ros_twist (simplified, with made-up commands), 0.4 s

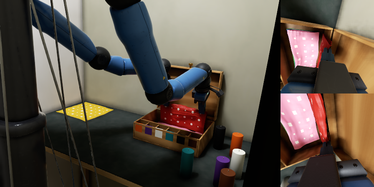R 653 -312 139, 35 0 -94, 94 0 35, 2. L 653 -119 138, 35 0 -94, 94 0 35, 2. Base. Camera -471 -595 527, 84 48 -27, 50 -86 4

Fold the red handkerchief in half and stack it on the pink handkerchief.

right_twist: {linear: {x: 0.000, y: 0.000, z: 0.000}, angular: {x: 0.00, y: 0.00, z: 0.00}}
right_gripper: {position: 0.000}
left_twist: {linear: {x: 0.002, y: 0.000, z: -0.001}, angular: {x: 0.00, y: 0.00, z: 0.00}}
left_gripper: {position: 0.000}
cmd_vel: {linear: {x: 0.000, y: 0.000}, angular: {z: 0.000}}
